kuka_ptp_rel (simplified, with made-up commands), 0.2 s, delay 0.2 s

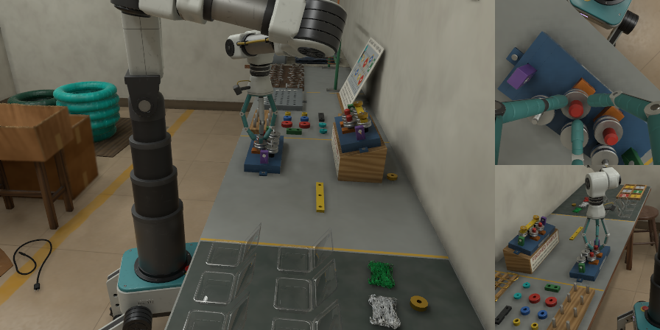R joints 81 24 -111 133 64 -79 29, 340 23 76, 2 1 -100, 9 100 1, 28, tips 0 -20 199, 18 10 199, -18 10 199. Torso joints 396. Base. Camera 102 -1157 544, 15 89 -42, 99 -16 0

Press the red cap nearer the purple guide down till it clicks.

PTP_REL {A1 0.79, A2 -0.06, A3 0.76, A4 0.29, A5 1.56, A6 -0.65, A7 -0.12}
GRIP(28.9)
